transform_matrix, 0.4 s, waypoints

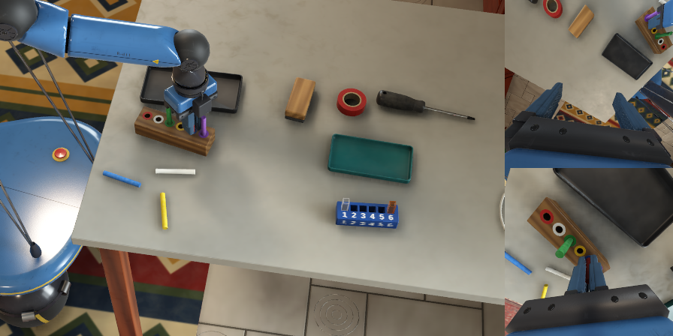R 550 -49 55, 0 0 -100, 55 83 0, 9. L 600 215 271, 2 0 -100, -84 -54 -1, 94. Camera 913 -1014 1424, -13 54 -83, 96 29 4
right matrix: -0.833 0.553 0.000 0.550 0.553 0.833 -0.001 -0.049 -0.001 -0.001 -1.000 0.055; gripper: 0.009
left matrix: 0.539 -0.842 0.021 0.600 -0.842 -0.539 -0.005 0.215 0.015 -0.015 -1.000 0.271; gripper: 0.094

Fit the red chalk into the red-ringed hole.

right matrix: -0.857 0.515 0.002 0.541 0.515 0.857 0.000 -0.048 -0.002 0.001 -1.000 0.135; gripper: 0.007
left matrix: 0.539 -0.842 0.021 0.601 -0.842 -0.539 -0.005 0.215 0.015 -0.015 -1.000 0.270
